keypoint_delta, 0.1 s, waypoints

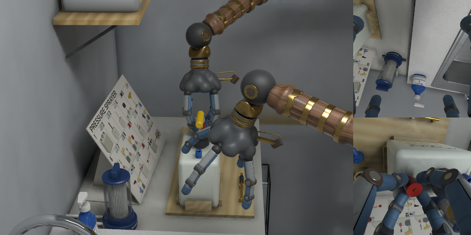R 54 872 1652, 1 95 -32, -70 -22 -68, 28, tips 0 -23 178, 24 -1 179, 0 25 179, -22 1 180. L 77 816 1273, -33 93 15, 66 35 -67, 195, tips 0 110 179, 110 0 179, 0 -110 179, -110 0 179. Base. Camera 1084, -1 45 89, 100 3 0

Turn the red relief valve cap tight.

R511500499469497482485504520t500512496i484501493m500485493r513499492 L500500500501500502498500498i500500500r500500500 B500500500
